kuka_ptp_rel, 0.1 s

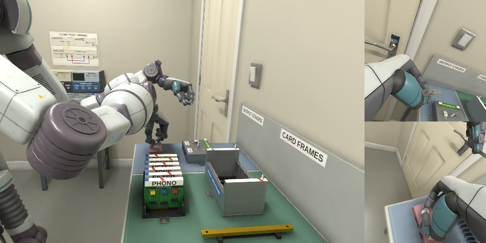R joints 58 16 -77 98 36 -68 35, 563 197 20, -7 -6 -100, 72 69 -9, 4, tips 24 39 133, 27 73 136, 9 54 82. L joints 23 21 12 101 57 -70 30, 714 303 182, 21 -79 -58, -97 -26 1, 1, tips 22 -42 153, 24 -70 155, 8 -56 78. Torso joints 569. Base. Camera 531 -760 407, 14 95 -28, 99 -14 4

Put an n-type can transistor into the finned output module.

R: GRIP(0.0)
L: GRIP(0.2)
